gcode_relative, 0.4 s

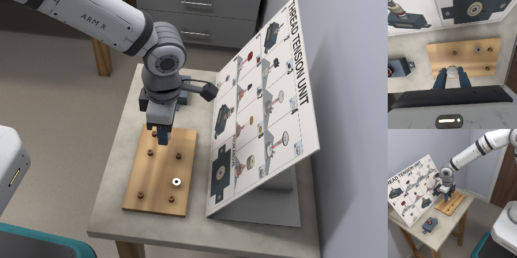R 493 227 82, 1 0 -100, 10 -100 0, 28. Camera 630 -259 718, -10 62 -78, 98 21 5

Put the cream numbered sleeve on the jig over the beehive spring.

G91 G1 X-9.0 Y96.9 Z13.6 A0.0 B0.0 C0.0 S0.0
